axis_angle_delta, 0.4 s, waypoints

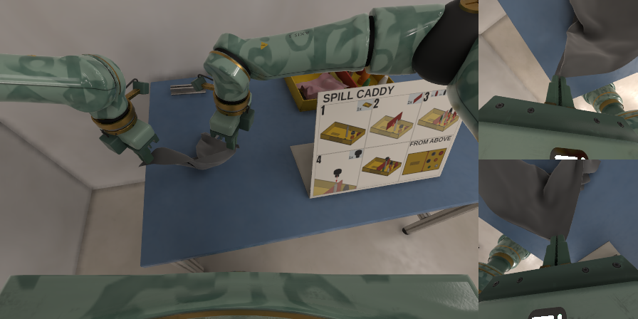R 431 18 172, -2 3 -100, 92 -39 -3, 2. L 389 217 174, 2 -3 -100, -51 -86 2, 2. Base. Head 0 57. Camera 110 0 596, 54 0 -84, 0 -100 0

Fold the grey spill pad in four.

right position: -2.2 -1.5 5.1; rotation: 0.02 0.03 -1.00 6.6; gripper: 0.0
left position: -1.3 -0.8 5.1; rotation: -0.17 0.00 -0.99 3.0; gripper: 0.2
